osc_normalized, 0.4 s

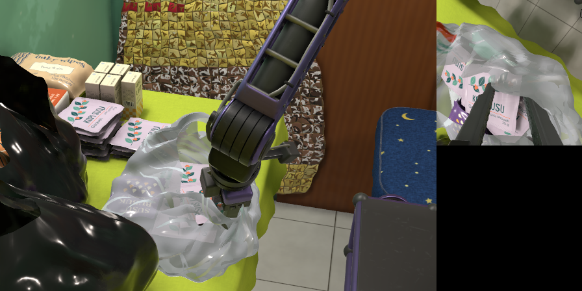R 526 211 49, 16 -43 -89, -43 78 -46, 39. Camera 382 1040 724, 15 -82 -55, -98 -20 3

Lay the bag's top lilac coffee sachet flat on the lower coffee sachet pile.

[0.015, -0.030, -0.009, 0.000, 0.000, 0.000, 0.19]
